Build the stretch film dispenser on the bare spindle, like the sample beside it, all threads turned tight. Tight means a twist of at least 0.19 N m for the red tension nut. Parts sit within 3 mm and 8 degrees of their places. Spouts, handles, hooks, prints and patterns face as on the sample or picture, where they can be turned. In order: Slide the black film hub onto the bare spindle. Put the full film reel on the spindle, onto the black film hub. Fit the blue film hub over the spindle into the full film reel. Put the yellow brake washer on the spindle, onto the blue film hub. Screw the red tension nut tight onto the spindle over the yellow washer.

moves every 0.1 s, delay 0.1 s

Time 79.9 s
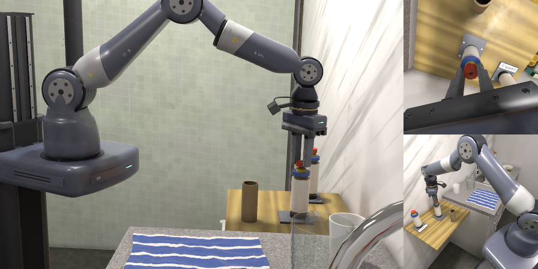C513 R564581543500600500449500586026e490484551

R501499500500547499500
R501499500500553499500
R501499500500554499500
R501499499500554499500
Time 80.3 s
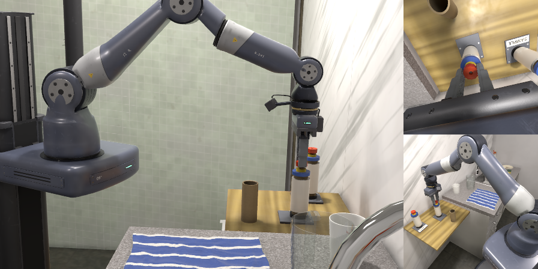C513 R564581543500600500516500599026e490484551

R501499499500554499500
R501499499500554499500
R501499499500555499500
R500499499500554500500
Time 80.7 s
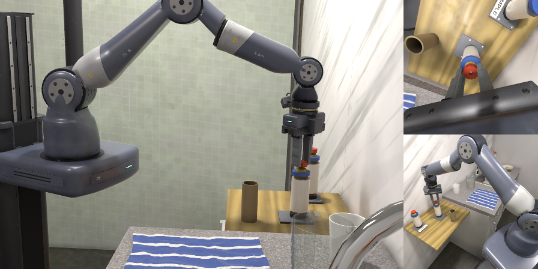C513 R565581543500600500583500556026e490484551

R500499499500554500500
R500499499500555500500
R500499499500554500500
R500499499500554500500
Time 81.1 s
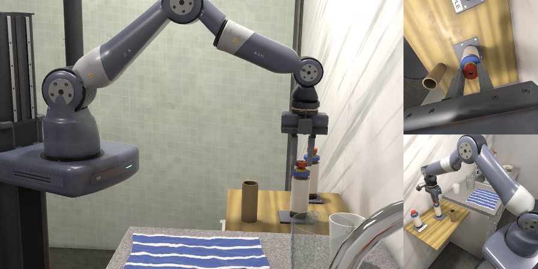C513 R565581543500600500598500478026e490485551

R500499499500555500500
R499499499500555500500
R499499499500553500500
R499499499500546500500
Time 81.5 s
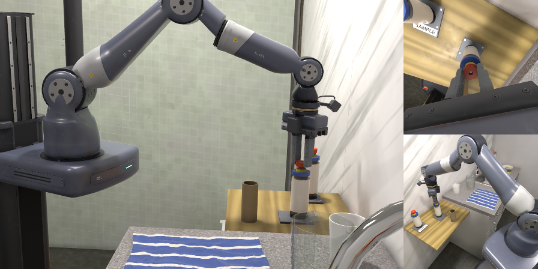C513 R565581543500600500551500414026e490485551

R499499499500538500500
R499499499500521500500
R499499499500507500500
hold
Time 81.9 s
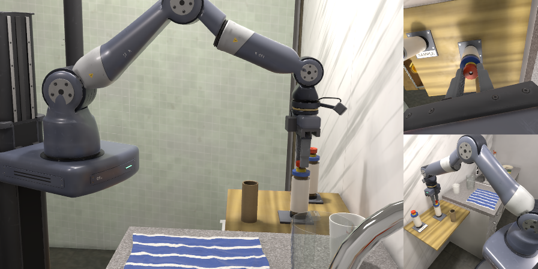C513 R565582543500600500508500400026e490485551

hold
R499499499501497500512
R499499500501493500500
R499499500500482500500
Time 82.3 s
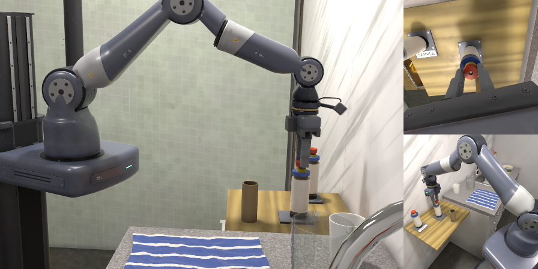C513 R565581543500600500510500401032e490485551

R499499500500469500500
R498499500500457500500
R498499499500450500500
R499498500500446500500
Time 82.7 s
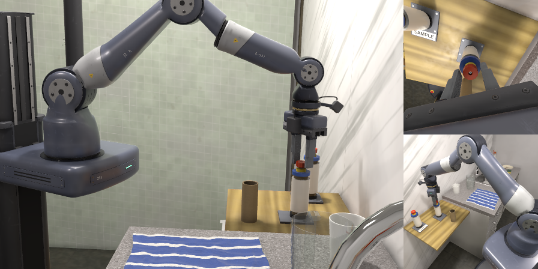C513 R565582543500600500558500419038e490485551

R499499500500446500500
R498499500500445500500
R498499499500446500500
R499499499500446500500
